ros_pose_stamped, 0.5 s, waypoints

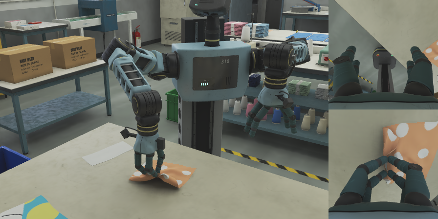R 560 -339 52, 0 0 -100, -80 60 0, 0, tips 19 2 129, 19 16 130, -19 17 129, -19 2 128. L 569 30 167, 0 0 -100, 0 -100 0, 112, tips 19 66 131, 19 -66 131, -19 -66 131, -19 66 131. Camera 1412 -423 593, -92 14 -37, 16 99 -2
right_pose: {position: {x: 0.5603, y: -0.3392, z: 0.0521}, orientation: {x: -0.446, y: 0.895, z: -0.001, w: 0.001}}
right_gripper: {position: 0.0000}
right_thumb: {thumb_x: 0.0187, thumb_y: 0.0023, thumb_z: 0.1292}
right_index: {index_x: 0.0186, index_y: 0.0165, index_z: 0.1298}
right_middle: {middle_x: -0.0186, middle_y: 0.0168, middle_z: 0.1293}
right_ring: {ring_x: -0.0186, ring_y: 0.0024, ring_z: 0.1285}
left_pose: {position: {x: 0.5687, y: 0.0298, z: 0.1665}, orientation: {x: -1.000, y: 0.000, z: 0.001, w: 0.001}}
left_gripper: {position: 0.1117}
left_thumb: {thumb_x: 0.0186, thumb_y: 0.0661, thumb_z: 0.1310}
left_index: {index_x: 0.0186, index_y: -0.0661, index_z: 0.1310}
left_middle: {middle_x: -0.0186, middle_y: -0.0661, middle_z: 0.1310}
left_ring: {ring_x: -0.0186, ring_y: 0.0661, ring_z: 0.1310}

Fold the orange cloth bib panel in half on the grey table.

right_pose: {position: {x: 0.5391, y: -0.3151, z: 0.0715}, orientation: {x: -0.466, y: 0.885, z: 0.001, w: 0.000}}
right_thumb: {thumb_x: 0.0187, thumb_y: 0.0253, thumb_z: 0.1120}
right_index: {index_x: 0.0186, index_y: -0.0205, index_z: 0.1062}
right_middle: {middle_x: -0.0186, middle_y: -0.0180, middle_z: 0.1080}
right_ring: {ring_x: -0.0186, ring_y: 0.0332, ring_z: 0.1011}
left_pose: {position: {x: 0.5687, y: 0.0297, z: 0.1665}, orientation: {x: -1.000, y: 0.000, z: 0.001, w: 0.001}}
